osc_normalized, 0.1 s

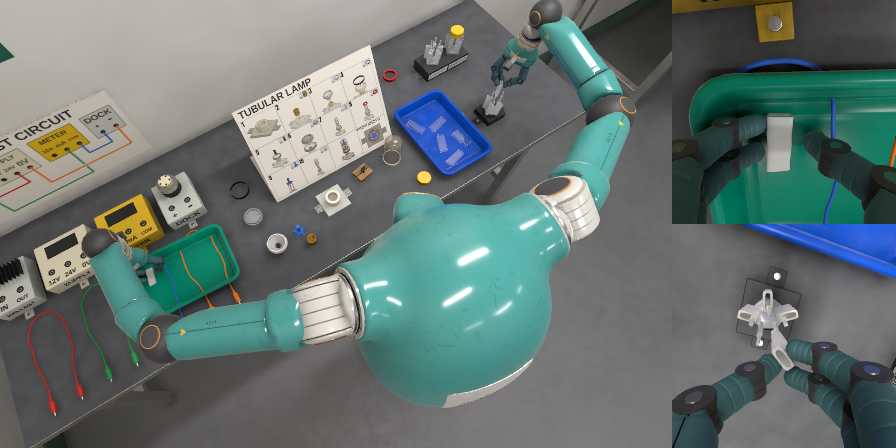R 503 -496 128, 6 8 -100, 87 49 9, 2, tips 0 -10 145, 12 10 146, -12 7 146. L 365 664 22, 0 1 -100, 4 -100 -1, 28, tips 0 23 146, 12 -22 147, -12 -22 146. Base. Camera -126 239 1074, 38 -10 -92, -36 -93 -5

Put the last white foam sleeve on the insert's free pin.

[0.000, 0.000, 0.000, 0.000, 0.000, 0.000, 0.99, 0.000, 0.000, 0.000, 0.000, 0.000, 0.000, 0.000, 0.000, 0.000, 0.000, -0.001, -0.004, 0.000, 0.000, 0.000, 0.56, 0.000, 0.000, 0.000, 0.000, 0.000, 0.000, 0.000, 0.000, 0.000, 0.000, 0.000, 0.000]
